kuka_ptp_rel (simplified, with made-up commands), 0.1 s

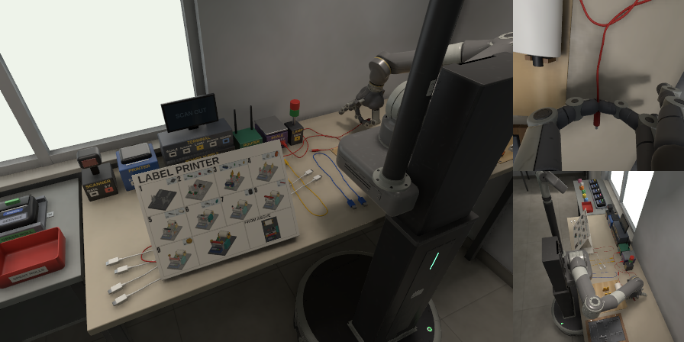R joints 90 78 74 122 -112 73 3, 484 -226 49, 15 1 -99, 98 13 15, 0, tips 0 -12 158, 30 106 171, 0 8 160, -30 107 170. Torso joints 795. Base. Camera -501 703 816, 72 -30 -63, -40 -91 -2

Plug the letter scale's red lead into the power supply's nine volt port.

PTP_REL {A1 0.08, A2 -1.29, A3 1.62, A4 0.94, A5 1.31, A6 0.82, A7 0.38}
SET_index({index_x 0.0, index_y -2.2, index_z 1.1})
SET_ring({ring_x 0.0, ring_y -1.9, ring_z 1.2})
